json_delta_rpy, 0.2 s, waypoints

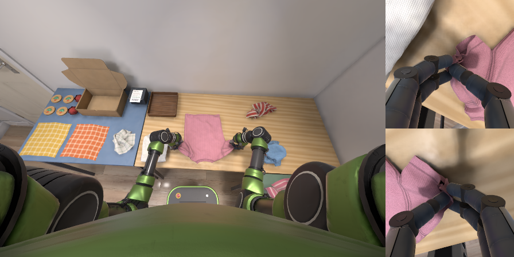R 421 -281 45, 0 0 -100, -35 -94 0, 0, tips 0 -7 145, 12 4 147, -12 2 147. L 422 108 44, 0 0 -100, 50 -86 0, 0, tips 0 8 144, 12 -4 146, -12 -3 146. Base. Head 0 63. Camera 96 0 943, 45 0 -89, 0 -100 0

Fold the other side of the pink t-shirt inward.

{"right": {"position": {"x": -6.8, "y": -5.6, "z": 0.3}, "rotation": {"roll": -0.2, "pitch": 0.1, "yaw": -4.0}, "thumb": {"thumb_x": 0.0, "thumb_y": 28.7, "thumb_z": -18.1}, "index": {"index_x": 0.0, "index_y": -23.2, "index_z": -13.2}, "middle": {"middle_x": 0.0, "middle_y": -23.8, "middle_z": -14.1}}, "left": {"position": {"x": -9.1, "y": 10.8, "z": 0.4}, "rotation": {"roll": 0.2, "pitch": 0.0, "yaw": 1.5}, "thumb": {"thumb_x": 0.0, "thumb_y": -28.3, "thumb_z": -17.0}, "index": {"index_x": 0.0, "index_y": 22.8, "index_z": -13.6}, "middle": {"middle_x": 0.0, "middle_y": 22.7, "middle_z": -13.6}}, "base": {"forward": 0.1, "left": 0.0, "turn_left": 0.0}}
